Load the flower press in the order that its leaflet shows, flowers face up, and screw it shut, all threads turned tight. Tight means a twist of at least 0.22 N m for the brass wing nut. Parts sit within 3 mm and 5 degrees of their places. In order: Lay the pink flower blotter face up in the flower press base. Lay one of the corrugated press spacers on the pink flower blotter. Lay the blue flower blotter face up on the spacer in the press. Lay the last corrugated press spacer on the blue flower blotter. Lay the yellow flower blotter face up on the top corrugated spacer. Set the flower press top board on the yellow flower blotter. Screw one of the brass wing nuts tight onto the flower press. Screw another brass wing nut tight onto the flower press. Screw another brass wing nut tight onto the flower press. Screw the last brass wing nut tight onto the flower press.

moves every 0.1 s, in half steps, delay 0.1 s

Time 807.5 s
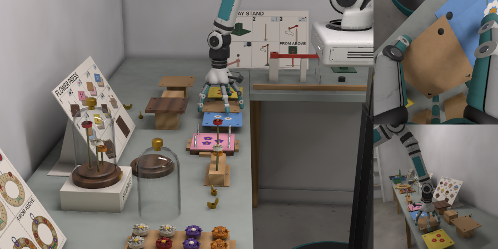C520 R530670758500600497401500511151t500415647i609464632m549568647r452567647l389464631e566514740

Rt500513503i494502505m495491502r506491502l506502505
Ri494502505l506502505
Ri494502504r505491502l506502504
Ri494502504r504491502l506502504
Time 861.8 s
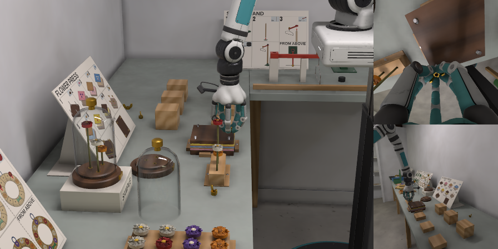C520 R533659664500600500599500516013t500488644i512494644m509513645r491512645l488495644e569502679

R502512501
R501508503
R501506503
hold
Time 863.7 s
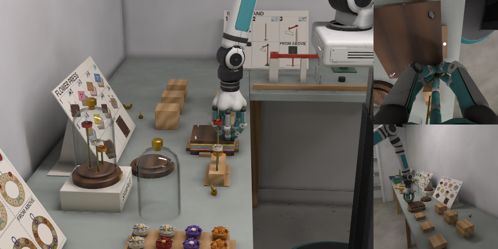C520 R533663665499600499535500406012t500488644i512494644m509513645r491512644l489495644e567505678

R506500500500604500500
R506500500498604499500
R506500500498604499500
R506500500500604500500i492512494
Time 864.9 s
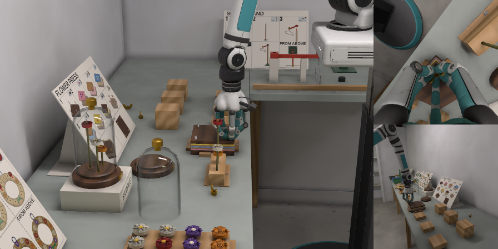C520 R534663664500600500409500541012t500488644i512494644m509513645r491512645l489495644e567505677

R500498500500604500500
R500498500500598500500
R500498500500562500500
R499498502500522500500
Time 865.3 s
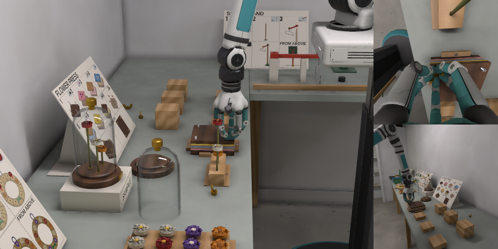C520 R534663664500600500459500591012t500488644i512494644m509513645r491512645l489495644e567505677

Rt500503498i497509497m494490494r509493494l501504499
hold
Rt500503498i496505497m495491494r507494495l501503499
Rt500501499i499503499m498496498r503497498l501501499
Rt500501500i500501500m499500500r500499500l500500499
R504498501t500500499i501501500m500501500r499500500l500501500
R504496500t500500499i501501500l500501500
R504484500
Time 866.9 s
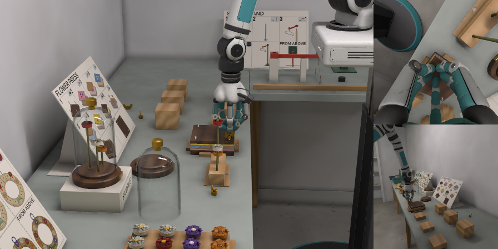C520 R533656665500600500405500531018t500484645i515494645m510515646r490514646l485494645e571500679

R502498501502396501500
R504498501502396501500t500499500i501500500m501501500
R502498501500396500500
R501498503500396500500i501500500
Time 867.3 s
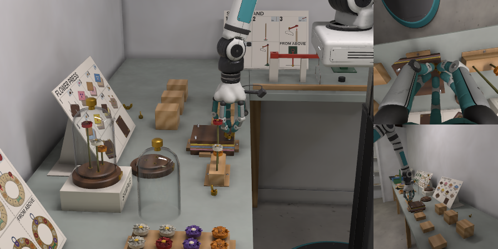C520 R533656664500600500411500454021t500482646i517494646m511515646r489515647l482494646e571500679

R501498503500396500500
R504498501500394500500
R504498501500396500500
R504498501502396501500
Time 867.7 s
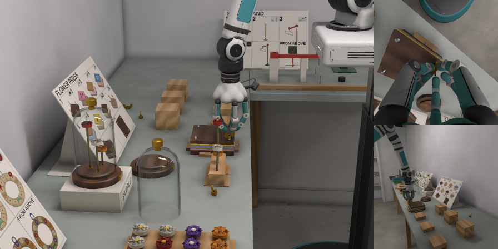C520 R533656664500600500471500404022t500481646i518494646m511516646r489515647l482494646e571500679

R502498501502396501500
R505498498500396500500
R507498498500396500500
R506500500499398502500
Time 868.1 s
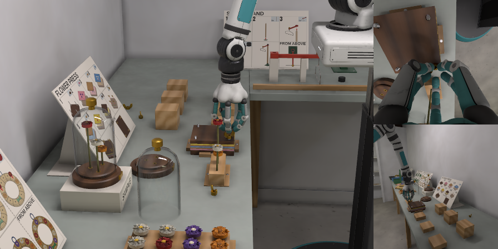C520 R534656664500600500548500412022t500481646i518494646m512516646r489515647l482494646e571500679

R506502502500414500500
R506504502500436500500
R504514501500466500500
R504524501500488500500
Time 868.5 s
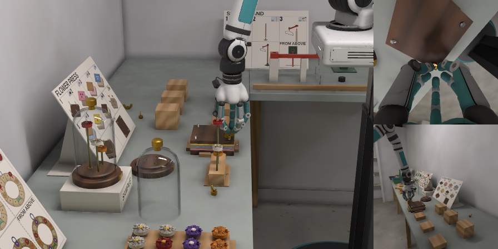C520 R535657664500600500591500459022t500481646i518494646m512516646r489515647l482494646e571500679

R502520501
hold
R503498503
hold
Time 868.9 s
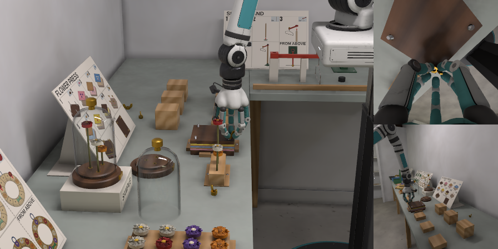C520 R535661664500600500593500464022t500481646i518494646m512516646r489515647l482494646e569503678

hold
hold
R501498498499542502500
R500498496499586502500
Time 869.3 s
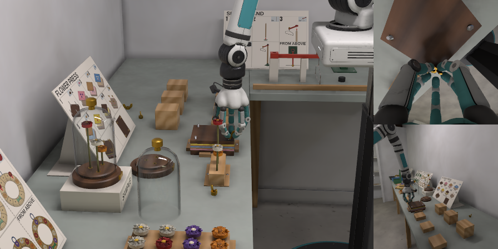C520 R535661664500600500592500460022t500481646i518494646m512516646r489515647l482494646e569503678

R500498496498600499500
R497498497498602499500
R496500499500604500500i500502500
R497500501500604500500i499503500l500499501
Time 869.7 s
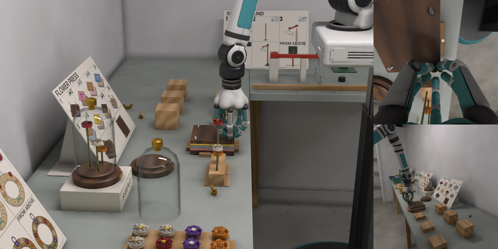C520 R534661663500600500538500408022t500481646i519492647m512516646r489515647l482495646e569503677

R497498501498604499500l500498501
R497498503498604499500i499504500
R497500503500604500500
R499500504500604500500i500503499
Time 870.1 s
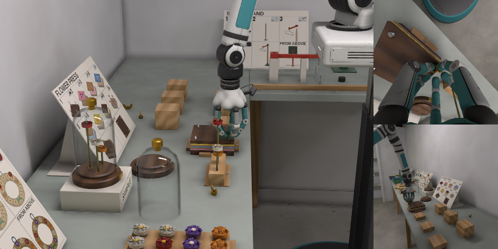C520 R533661663500600500461500408023t500481646i518493647m512516646r489515647l481495647e568504677

R499498504500604500500
R500498506500604500500l501498500
R500498506498604499500
R502498507497604501500
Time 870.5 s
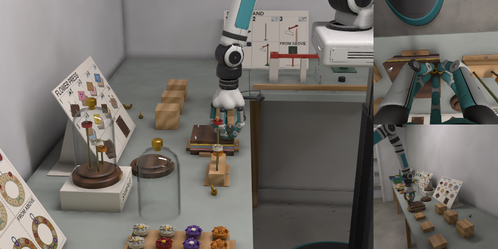C520 R532661663500600500407500463023t500481646i518495646m512516646r489515647l481495647e568504678

R503498508500604500500
R503498508500604500500l501497500
R504500506500606500500
R506498507500604500500
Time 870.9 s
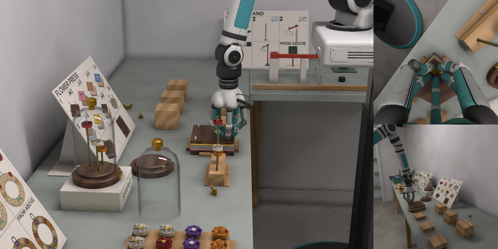C520 R532661665500600500408500540023t500481646i519495647m512516646r489515647l482495647e568504678

R507498505498604499500
R507498505497604501500i499500500l500497500
R507498503500604500500
R507498503500604500500i499499500
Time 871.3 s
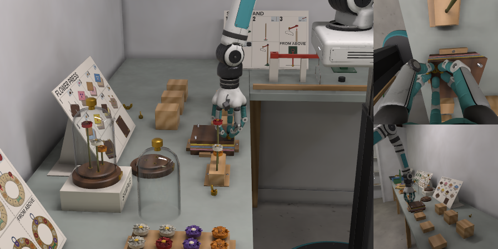C520 R533661666500600500464500593023t500481646i519495647m512516646r489515647l482494647e568503679

R506498500500604500500
R506498500500604500500i498500499
R506498500500574500500
R504498500499530502500
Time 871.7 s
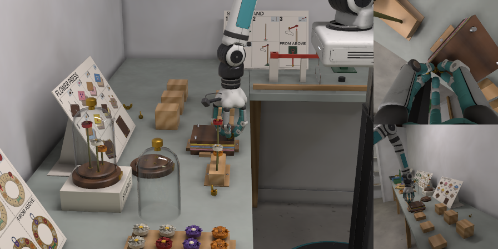C520 R534661665500600500539500592023t500481646i519494647m512516646r489515647l482494647e568503679

Rl499497500
hold
hold
R501490503500486500500
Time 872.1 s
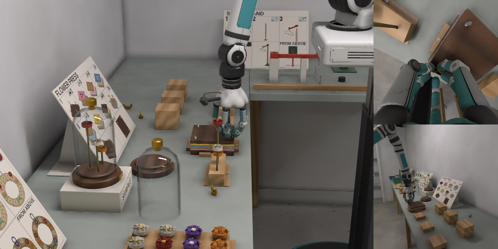C520 R534661665499600500545500590023t500481646i519494647m512516646r489515647l482493646e568503679

R500478504500466500500
R499474502500440500500l500499500
R500482496500414500500l500501500
R500490494500398500500i501500500l500502500
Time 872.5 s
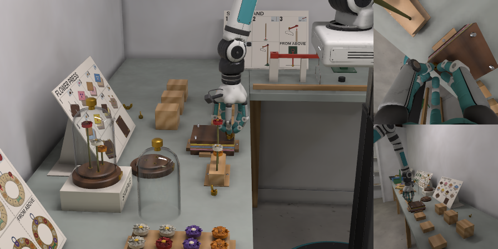C520 R534657665500600500511500599023t500481646i518494646m512516646r489515647l481491646e570501679

R499494497500396500500
R500496500500396500500l501502500
R502498501500396500500
R504498501500394500500
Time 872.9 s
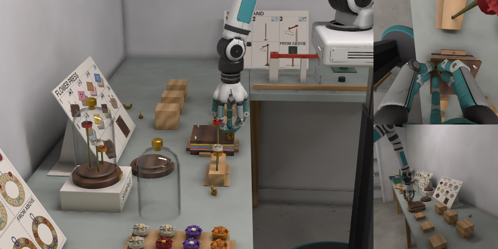C520 R533657664500600500437500578023t500481646i518494646m512516646r489515647l481494647e571500679

R503498503500394500500
R501498503500396500500
R501500503502396501500
R502500501502396501500
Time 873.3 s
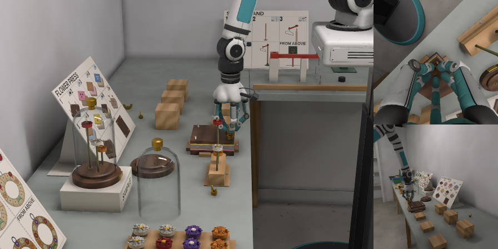C520 R533657664500600500400500509023t500481646i519494646m512516646r489515647l482494646e571500679

R502498501500396500500
R502498501500394500500
R503498503500394500500
R503498503500396500500
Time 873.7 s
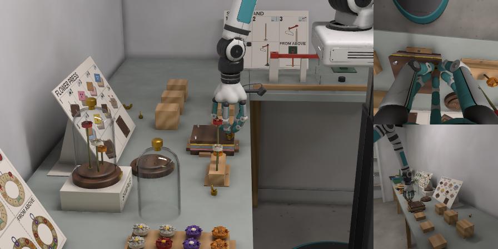C520 R533657664500600500424500435023t500481646i519494646m512516646r489515647l482494646e571500679

R502498501500396500500
R502498501500396500500
R502498501500396500500
R503498503500394500500
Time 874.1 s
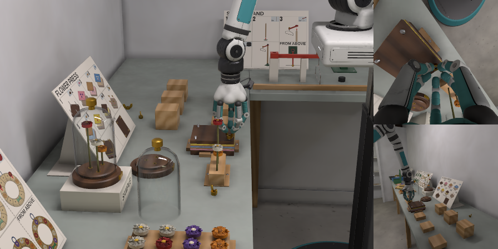C520 R533657664500600500493500400023t500481646i519494646m512516646r489515647l482494646e571500679

R503498503499394502500
R503498503499396502500
R505498504502396501500
R505498504502396501500
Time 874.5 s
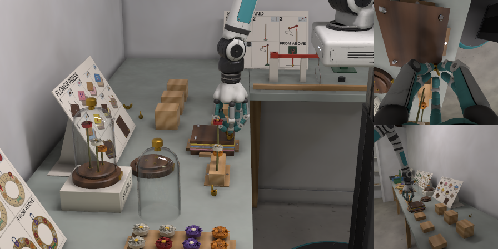C520 R534657665500600500567500426023t500481646i519494646m512516646r489515647l482494646e571500679

R504498506500398500500
R502498507500408500500
R502502507500428500500
R500510504500452500500
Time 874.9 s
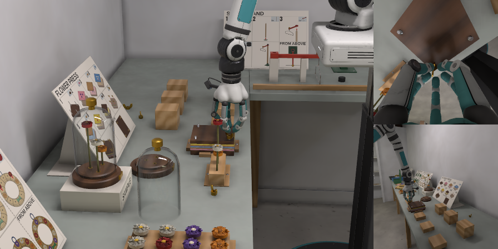C520 R534657666500600500599500489023t500481646i519494646m512516646r489515647l482494646e571500680

R501522503499478502500
R501522503
R503512503500500500500
hold
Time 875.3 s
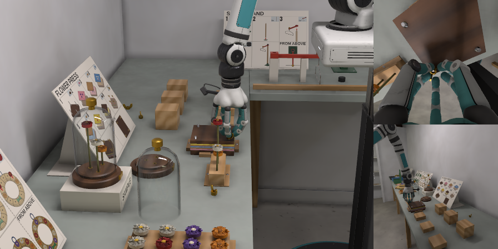C520 R534661666499600500600501504023t500481646i519494646m512516646r489515647l482494646e568503679

hold
hold
Rl499500500
hold
R504500501
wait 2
R504498500500542500500
R507498498500584500500
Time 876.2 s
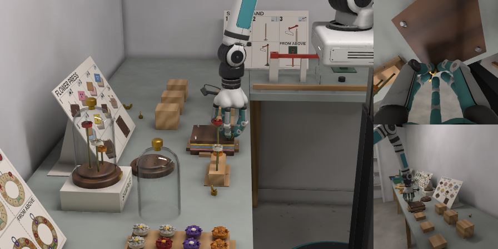C520 R534661666500600500600500500023t500481646i519494646m512516646r489515647l482493646e568503679

R507498498498600499500
R507498498498602499500
R505498498500604500500t500501500
R505498498500604500500
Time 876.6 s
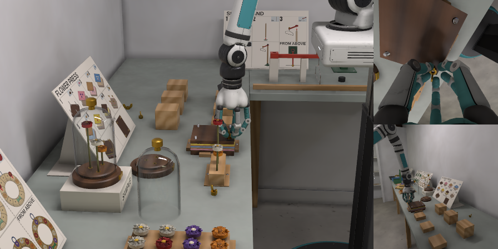C520 R535661665500600500573500431023t500480647i519494646m512516646r489516647l481494646e568503678

R503498497500604500500
R503498497500604500500
R501500496498604499500
R501500498498604499500
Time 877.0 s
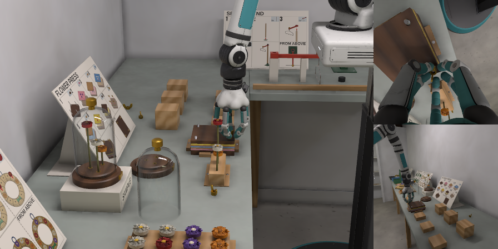C520 R535661664500600500502500400023t500480647i519494646m512516646r489516647l481494646e569503678

R501498498500604500500
R499498497500604500500
R496498499500604500500
R496498499500604500500
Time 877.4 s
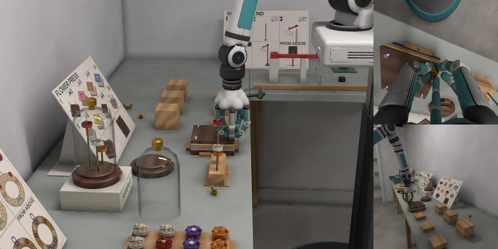C520 R534661663500600500430500428023t500480647i519494646m512516646r489516647l481494646e569503677

R498498499497604501500t500501499
R497498501497604501500
R497498503500606500500
R496498505500604500500t500501500
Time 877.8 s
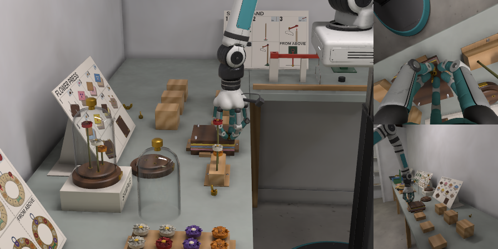C520 R533661663500600500400500499023t500480646i519494646m512516646r489517647l481494646e568504677

R498498506500604500500r499498500
R498498506498604499500r498498500
R500498506497604501500
R502498507500604500500
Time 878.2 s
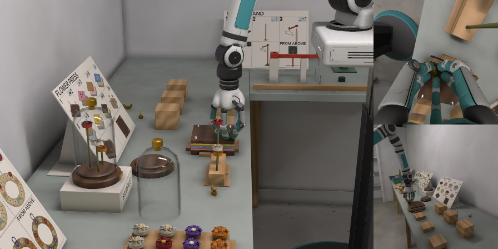C520 R532661664500600500430500571023t500480647i519494646m512516646r489516647l481494646e568504678

R502498507500604500500
R503500508500604500500t500502499
R504498506500572500500
R503498503500530500500
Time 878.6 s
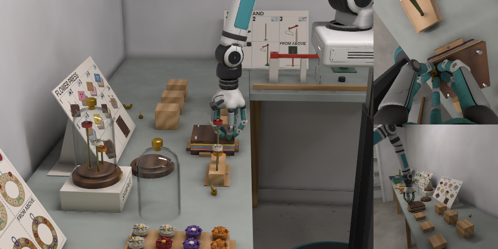C520 R532662665500600500498500600023t500481647i519494646m512516646r489516647l481494646e568504678

Rr497499499
hold
Rr497499500
hold
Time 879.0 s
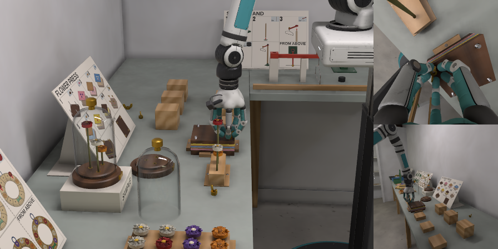C520 R532662665500600500504500600023t500481646i519494646m512516646r489516646l481494646e567504678

R504488501500486500500t500501500
R504476501500466500500
R506474500500440500500
R511480500500414500500t500499500r500499500
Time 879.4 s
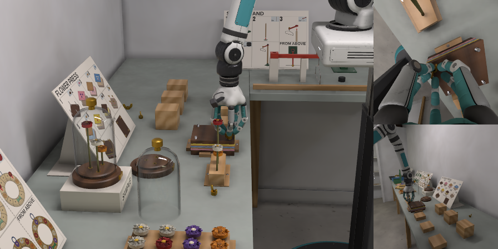C520 R532659665500600500486500599022t500482646i519494646m512516646r487515646l481494646e569502679

R511490500500400500500r502501500
R506496502500396500500
R501498503500396500500
R501498503500396500500
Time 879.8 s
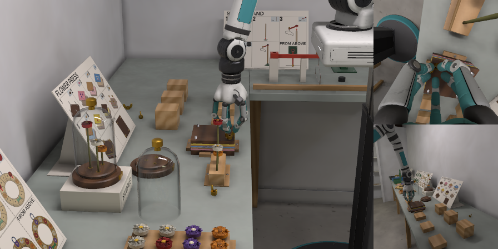C520 R534657665500600500422500563023t500481646i519494646m512516646r488516646l481494646e571500679

R502498501500396500500
R502498501500396500500
R502498501500396500500
R502498501500396500500
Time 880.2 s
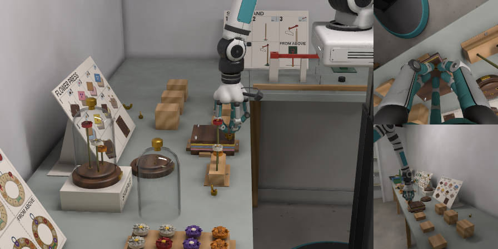C520 R534657665500600500401500488023t500481646i519494646m512516646r488516646l481494646e571500679

R501498503500396500500
R501498503500396500500
R504498501499396502500
R504498501499396502500
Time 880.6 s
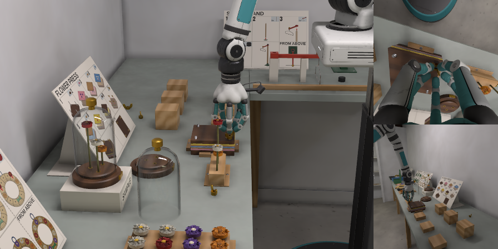C520 R534657665500600500439500421023t500481646i519494646m512516646r488516646l481494646e571500679

R501498503502394501500
R499498504502394501500
R497498503500396500500
R496498505500398500500
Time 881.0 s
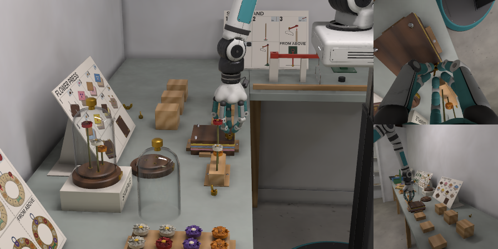C520 R533657665500600500514500401023t500481646i519494646m512516646r488516646l481494646e571500679

R497500503500412500500
R500504500500432500500
R500514500500458500500
R501524503
